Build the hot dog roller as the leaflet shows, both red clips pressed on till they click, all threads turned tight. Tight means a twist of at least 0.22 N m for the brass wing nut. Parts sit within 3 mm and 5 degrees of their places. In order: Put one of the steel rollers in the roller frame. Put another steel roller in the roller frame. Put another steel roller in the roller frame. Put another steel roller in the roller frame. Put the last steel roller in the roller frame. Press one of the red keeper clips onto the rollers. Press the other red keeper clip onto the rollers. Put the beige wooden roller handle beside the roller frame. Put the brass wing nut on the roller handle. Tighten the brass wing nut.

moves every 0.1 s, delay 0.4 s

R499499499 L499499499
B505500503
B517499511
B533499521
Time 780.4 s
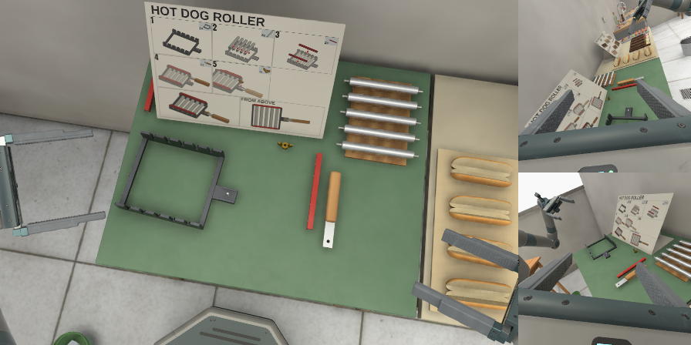C573 R571691271420534549560544567128e625719169 L433683307594526522512533407128e347741263

B543499527
B543499527
B534499521
B518499512
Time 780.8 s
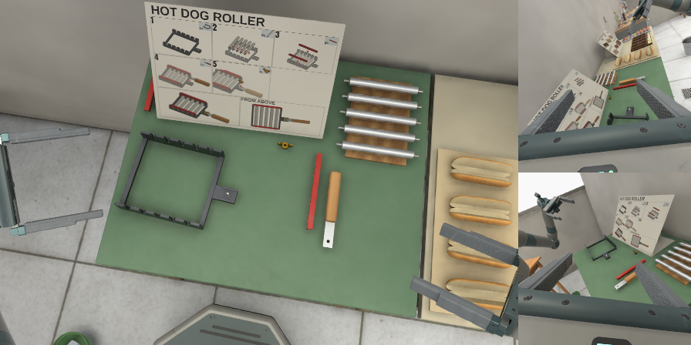C573 R570691275419533548559543568128e626719173 L431682308594526524514534407128e346741264

hold
hold
hold
hold
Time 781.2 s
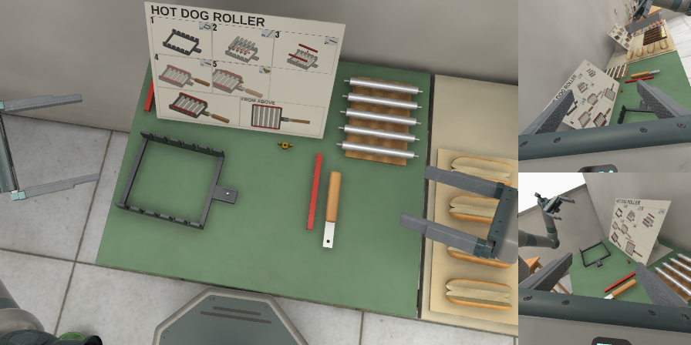C573 R568692301416534542554544572128e630719200 L427683325592526529520533408128e345741271

hold
hold
hold
hold
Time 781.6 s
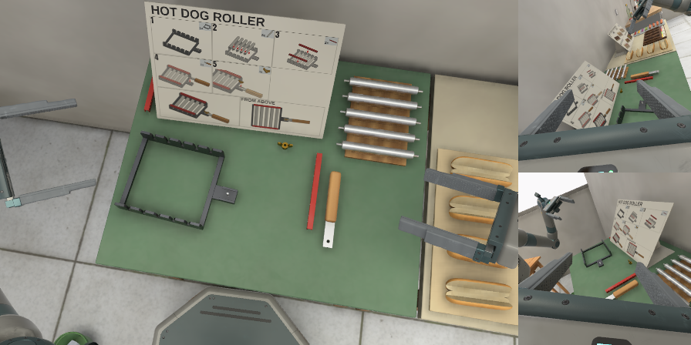C573 R567691298416534542553544572128e630719202 L426682321592526530521534408128e344741271

hold
hold
hold
hold
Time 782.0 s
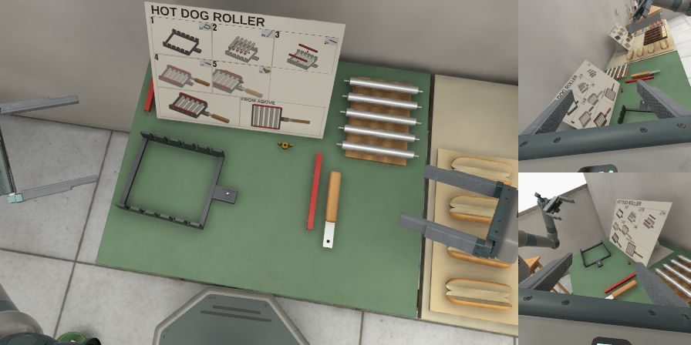C573 R567691299416534542553544572128e630719203 L426682323592526530521533408128e344741271

hold
R499510508499497495500 L499507511498495503500
R499521517498493490500 L499514524496490506500
R499530524497490486500 L499520534494486508500
R500533526496489483500 L498521536492484509500
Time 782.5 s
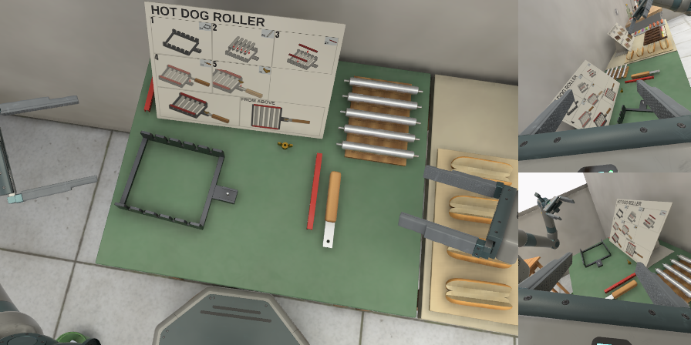C573 R567692299416534542553544572128e630719202 L426683323592526530521533408128e344741271

R501533525497489482500 L498520535492483509500
R502532524498489482500 L497519533491482508500
R503532524499489482460 L497519532491482508500
R502534526499488481460 L497521534490481508500
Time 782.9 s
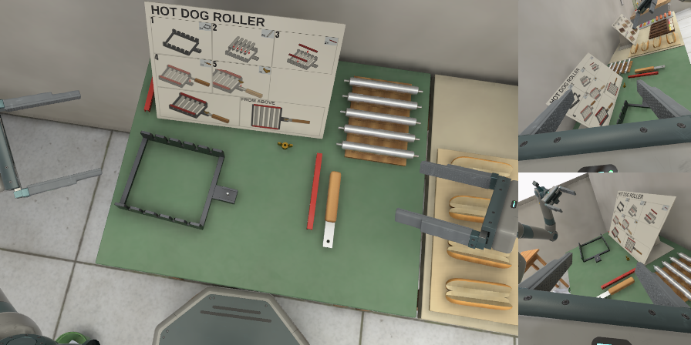C573 R567696303416540536552541575128e633713207 L427686328588531536526531409128e343739271

R502536528500487480460 L497522537489480508500e503484524
R502537531501486478460 L497524539487479507500
R502537532502486478460 L497524539487479506500
R502537532503486478478 L497524538486479505500
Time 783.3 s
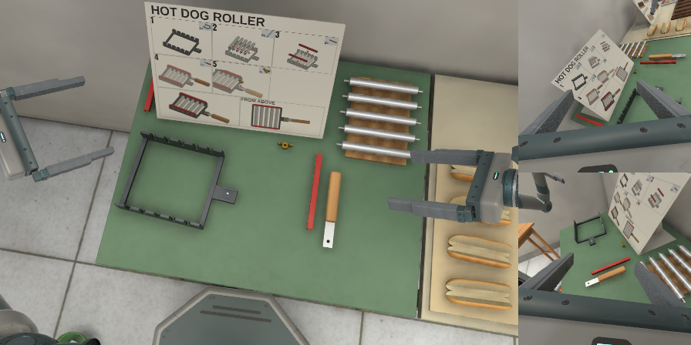C573 R567707311421557525550534580107e636704219 L426692339577543547539526412128e340734275

R503536532504486478500 L496523537486479505500
R503536532505486478500 L497523536485479504500
R503536533507486478500e482500541 L497523537485479503500
R503536534508486479500e484495537 L498523537485479502500
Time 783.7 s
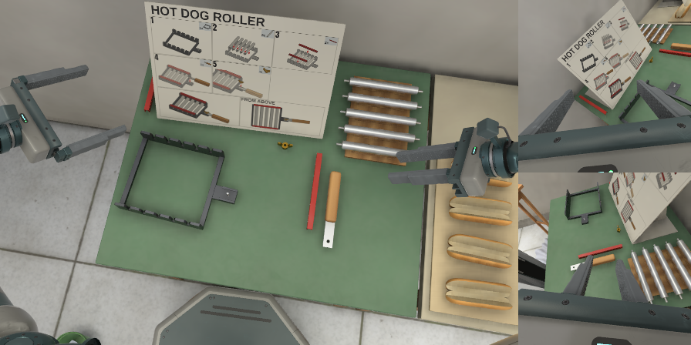C573 R568718320432572514544524587046e632708237 L426700351562555555556518419128e342729282

R503535534508486480500e485496532 L498523536485479501500e522490529
R504534534508487481500 L498522535485479500500e518486527
R503531530508489484500 L498522535485479499500e517485525
R502521521506492489500 L499522535486479498500e515483523
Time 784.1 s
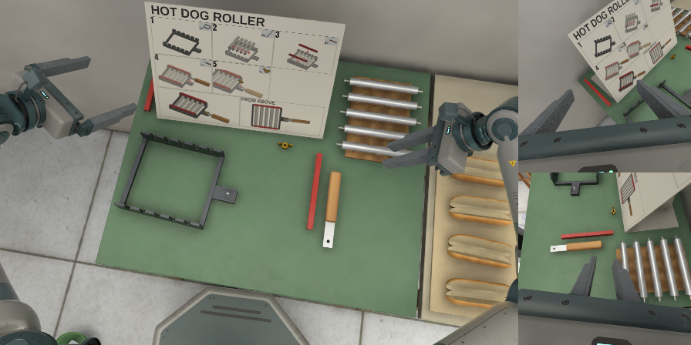C573 R570730331449586508534512593033e626710252 L425707363547567558572509431128e348726292

R501511512504496494500 L499522536486479497500e516485522
L500522535486479496500e521490522
L500522535487480495500
L501521535488481494500
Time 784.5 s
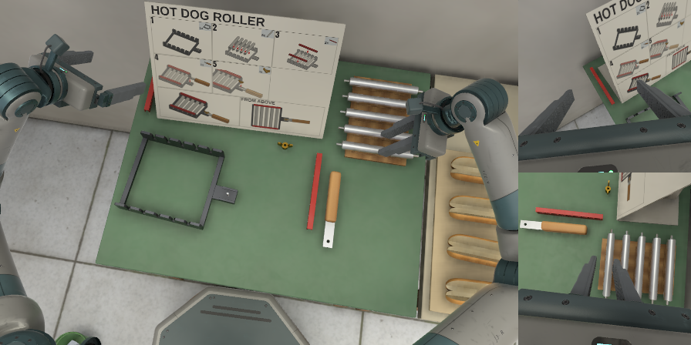C573 R571741341466594508521499598033e621709261 L425715375534577555585500448128e354722301

L501520532490484494500
L500513523494489496500
L500507512497494498500
hold
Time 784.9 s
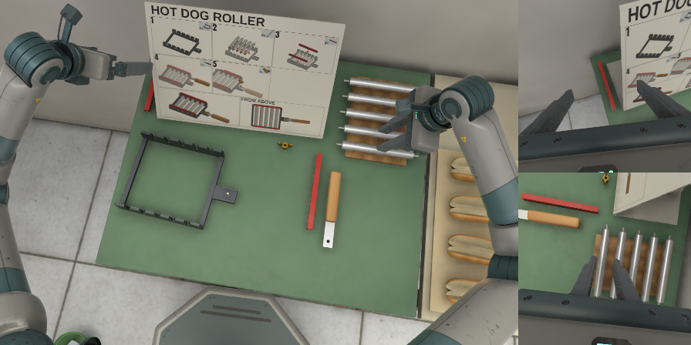C573 R571744345471595510517495598033e620709263 L425722386525584548594490469128e360718308

hold
hold
hold
hold
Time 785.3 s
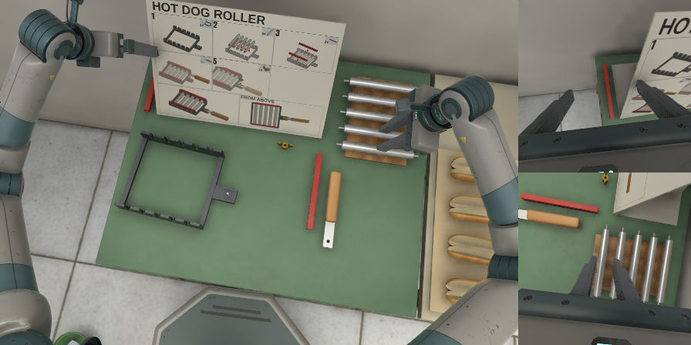C573 R571744345471595510517495598033e620709263 L426727394523587544597483484128e366718312

hold
R499498498
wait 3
L499500498
L498499495
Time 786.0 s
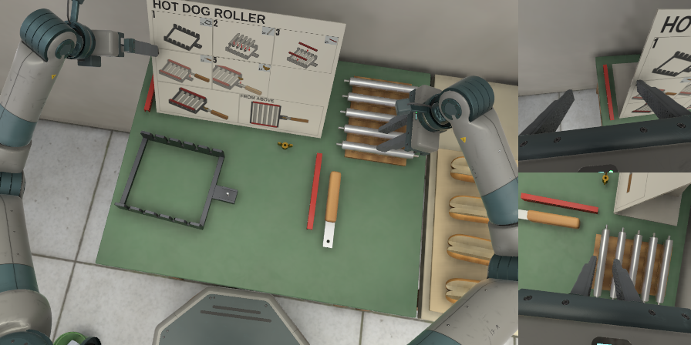C573 R571744344471595510517495598033e620709263 L426727395523587544597483484128e367718312

L496498491
L494497486
L492496482500500500460e487499492
L492497482500500500460e486498492
L493497485500500500460
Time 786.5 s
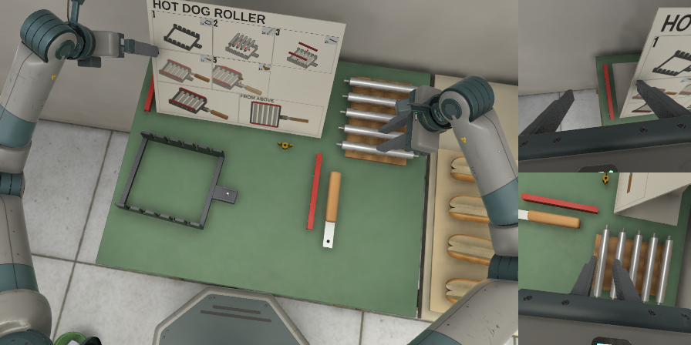C573 R571744344471595510517495598033e620709263 L426728394522587544597483484128e366718311

L496498489500500500460
L498499494500500500460
L499499497500500500475
hold
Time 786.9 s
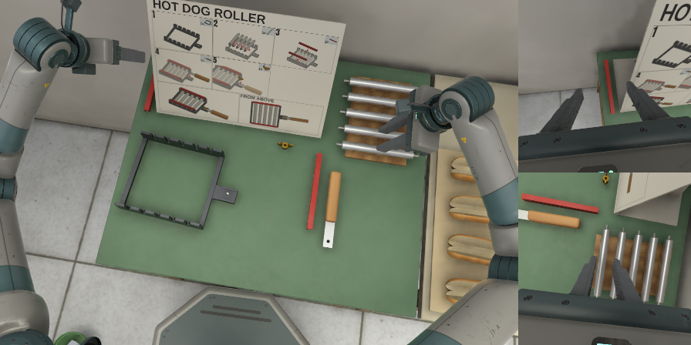C573 R571744344471595510517495598033e620709263 L423727390522587544597483484073e363718309

hold
hold
hold
L499498498
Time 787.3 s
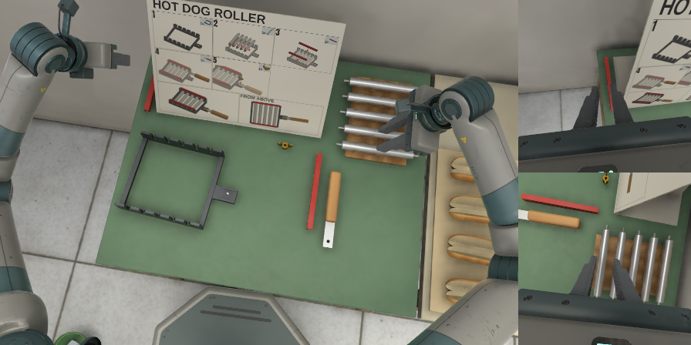C573 R571744344471595510517495598033e620709263 L423727388522587544597483484023e361718308

hold
hold
L499498499
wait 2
R501516498
R503532497
R503542497
R503540498
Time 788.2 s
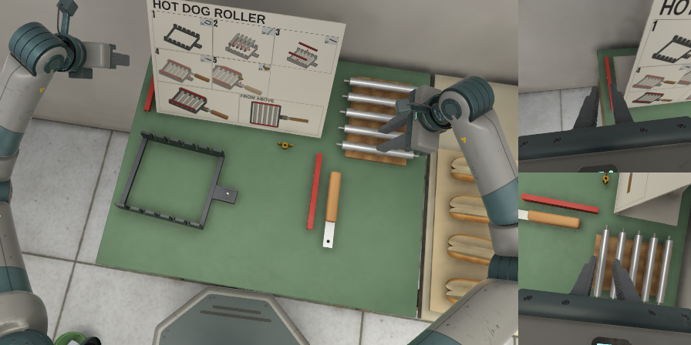C573 R571744344471595510517495598033e620709263 L422726388522587544597483484023e360718308

R501531499
R500523500
R499514500
hold
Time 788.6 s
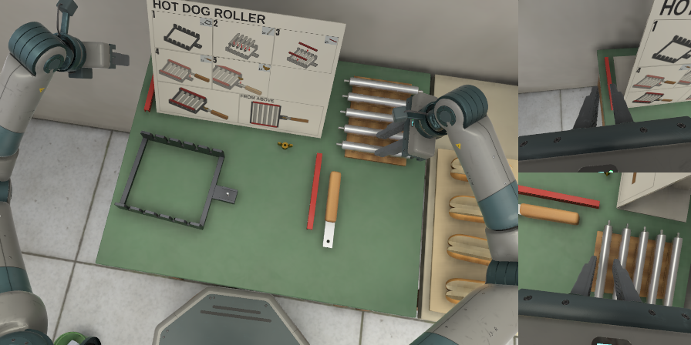C573 R572753344471595510517495598033e620712261 L422726388522587544597483484023e360718308

hold
hold
R500499499500500500478
hold
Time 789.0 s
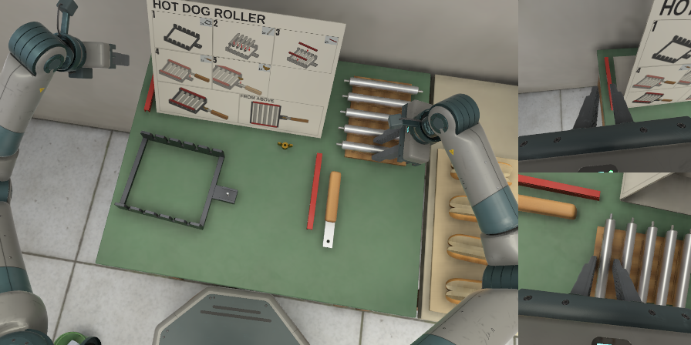C573 R572760344471595510517495598033e620715259 L422726388522587544597483484023e360718308

hold
hold
hold
hold
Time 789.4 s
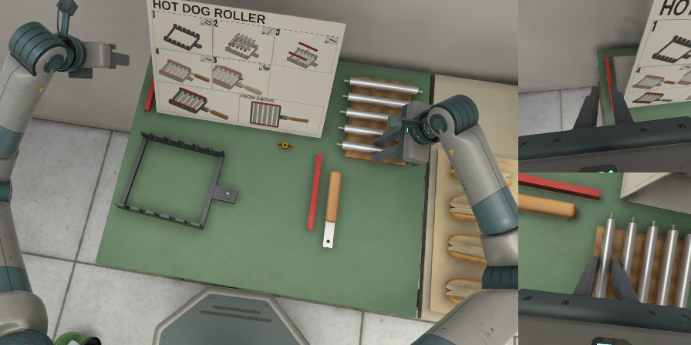C573 R572761344471595510517495598021e620716259 L422726388522587544597483484023e360718308

R500491499
R498482498500501500500
R489468498500505500500
R476458496500509500500
R460455495500515500500
R447459494499519500500
R438466493499522500500
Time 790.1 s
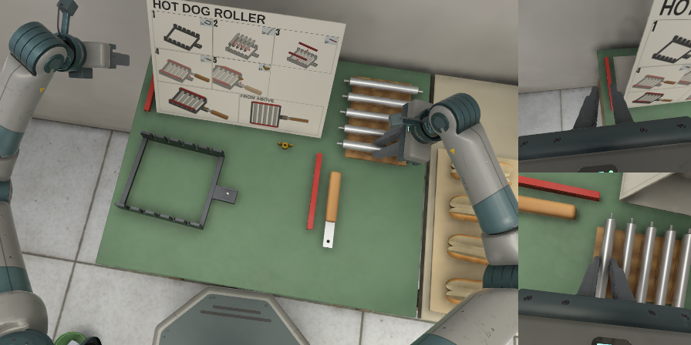C573 R572758344471595510518495598021e620715259 L422726388522587544597483484023e360718308

R433473493499523501500e475500534
R430478493499523501500e474496536
R429481492500523501500e471495538
R428485492500523501500e469489541
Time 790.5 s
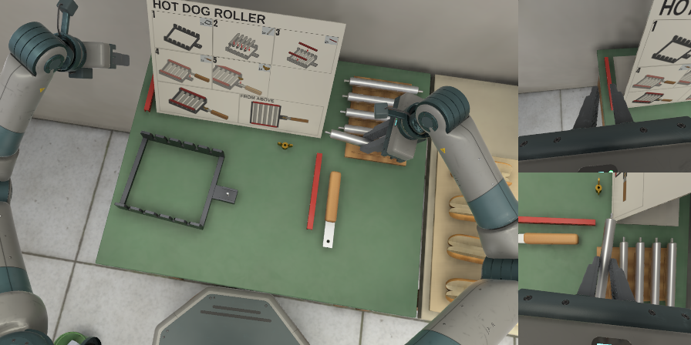C573 R560745343473595514533495594021e618712263 L422726388522587544597483484023e360718308

R428487491500524501500e467483543
R428489491499524501500e463480545
R428491491499524502500e458478546
R428493491499523502500e453477546
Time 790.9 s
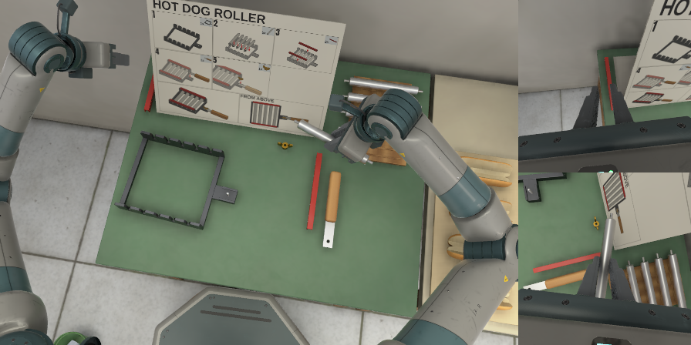C573 R539739342477595520555496583021e611712274 L422726388522587544597483484023e360718308

R428494491500523501500e449473546
R428495491500524501500e444469545
R428497490500524501500e439467543
R428499490500524501500e434465540
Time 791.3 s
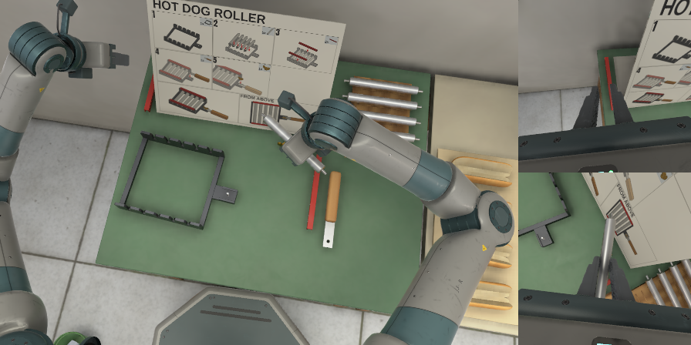C573 R516736340482595525575497567021e600706288 L422726388522587544597483484023e360718308

R429500490500523501500e430463536
R429501491500523501500e427467531
R429502490500524502500e424469525
R430505490500524502500e421473520
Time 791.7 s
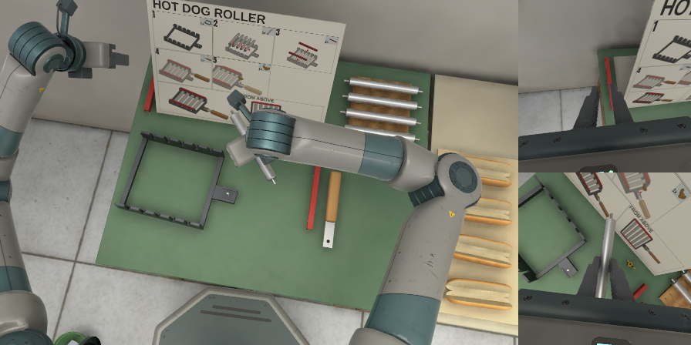C573 R494735338489595528589497546021e584697303 L422726388522587544597483484023e360718308

R430507490501524502500
R430509490501523501500e418486509
R430511490501523501500e418487504
R432515490501523501500
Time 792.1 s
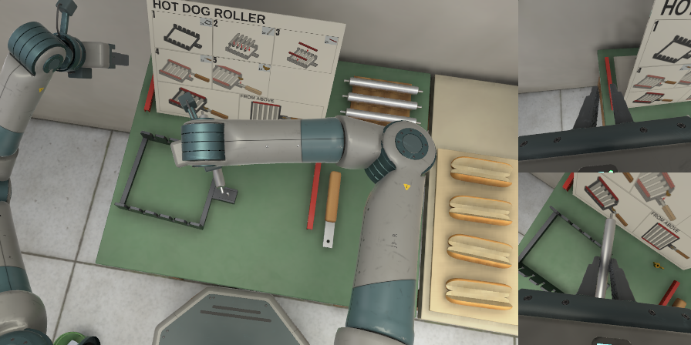C573 R472736336495595530598498522021e561686314 L422726388522587544597483484023e360718308

R435520490501523501500
R444525491501519501500
R456528493501515501500
R473522495
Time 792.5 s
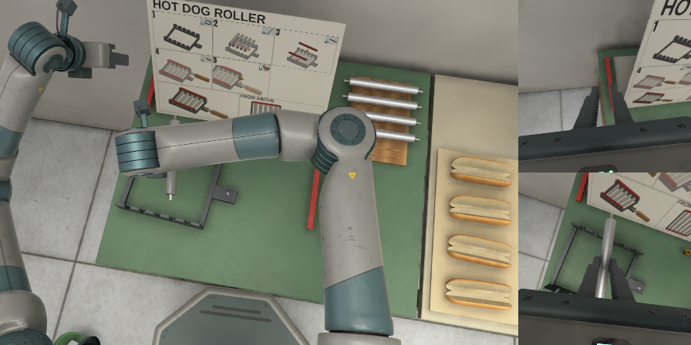C573 R450739333502595530600499497021e536681318 L422726388522587544597483484023e360718308

hold
hold
R500500499500500501500
R500499499
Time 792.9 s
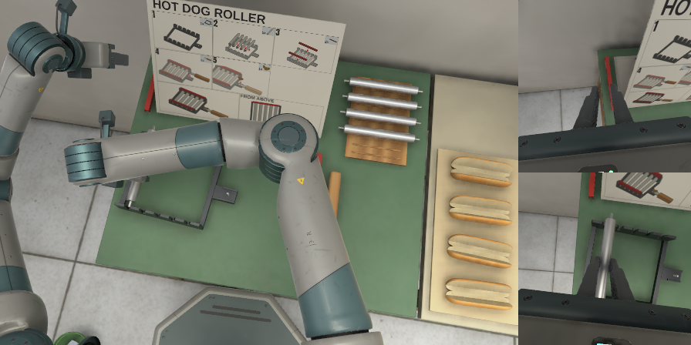C573 R432747331509595530597499476021e513683316 L422726388522587544597483484023e361718309

hold
R500500499
R501505499
R501512500
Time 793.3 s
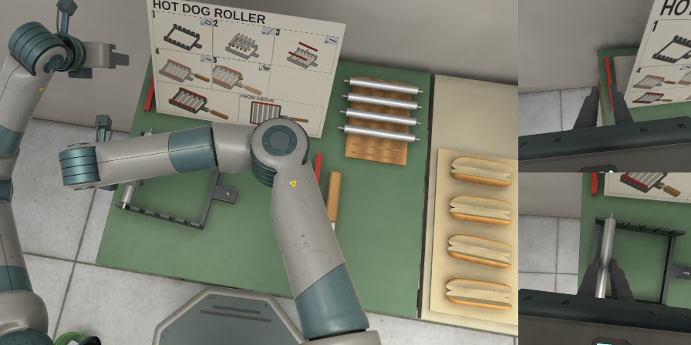C573 R430749331508595530597500474021e509685315 L422726388522587544597483484023e361718309

R501520500500501500500
R501524500
R501523499
R501519499
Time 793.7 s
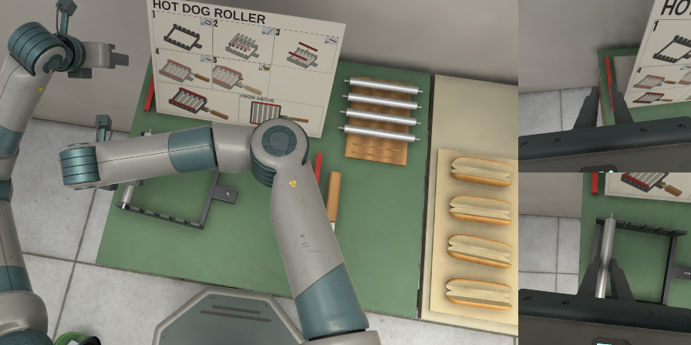C573 R430750331508595530597500474021e509685315 L422726388522587544597483484023e361718309

R501513499
R501508499500500500510
R501503499500500500505
hold
